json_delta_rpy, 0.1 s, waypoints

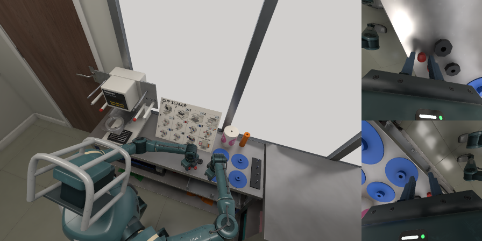R 551 -156 65, 0 0 -100, -100 2 0, 32. L 518 -4 0, 0 0 -100, 100 -2 0, 32. Base. Camera 106 -324 1077, 45 46 -76, 73 -68 3

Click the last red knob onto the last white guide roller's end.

{"right": {"position": {"x": 0.8, "y": 0.6, "z": 0.3}, "rotation": {"roll": 0.1, "pitch": -0.2, "yaw": 0.0}}, "left": {"position": {"x": -0.1, "y": -0.4, "z": -4.1}, "rotation": {"roll": 0.4, "pitch": -0.6, "yaw": 0.0}}, "base": {"forward": -0.2, "left": 0.1, "turn_left": 0.0}}
